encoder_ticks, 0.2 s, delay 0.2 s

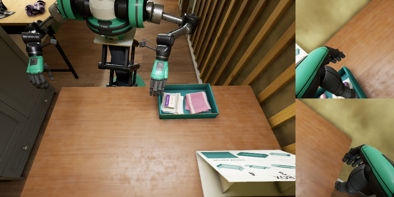R joints 43 57 -26 123 51 -69 33, 529 -190 168, 20 15 -97, 94 24 23, 53, tips 15 13 124, 21 81 125, 4 82 125, -13 81 121, -28 83 110. L joints -8 79 27 124 70 -67 29, 472 352 174, 7 -6 -100, -100 3 -7, 94, tips 15 8 124, 21 -101 125, 4 -101 125, -12 -102 122, -28 -101 104. Torso joints 232. Base. Camera 941 390 774, -54 -8 -84, -15 99 0
2534,2696,1747,3451,2629,1264,2426,53,15,13,124,21,81,125,4,82,125,-13,81,121,-28,83,110,1956,2943,2354,3455,2845,1287,2384,94,15,8,124,21,-101,125,4,-101,125,-12,-102,122,-28,-101,104,232,0,0,2048

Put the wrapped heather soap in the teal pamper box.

2533,2696,1747,3451,2629,1264,2425,54,15,13,124,21,80,125,4,81,125,-13,81,121,-28,83,110,1963,3153,2278,3496,2861,1407,2602,93,15,8,124,21,-101,125,4,-101,125,-12,-101,122,-28,-101,105,232,0,0,2048
